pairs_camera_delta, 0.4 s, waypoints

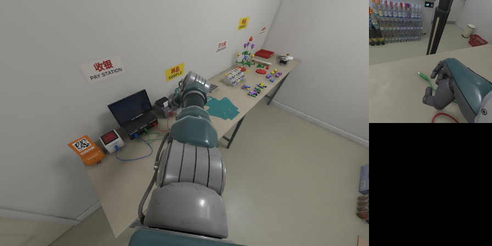R 36 69 843, 41 60 69, 4 74 -67, 12, tips 17 28 106, 18 67 108, 6 43 74, -10 40 66, -22 39 60. Base. Head -83 48. Camera 1544, 0 -67 -74

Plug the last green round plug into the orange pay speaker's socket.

position x=+12 y=+4 z=+11 rotation rx=+0.1 ry=+5.4 rz=+6.6 thumb thumb_x=+0 thumb_y=+0 thumb_z=+0 index index_x=+0 index_y=+0 index_z=+0 middle middle_x=+0 middle_y=+0 middle_z=+0 ring ring_x=+0 ring_y=+0 ring_z=+0 little little_x=+0 little_y=+0 little_z=+0 | base forward=+0 left=+0 turn_left=+0.0
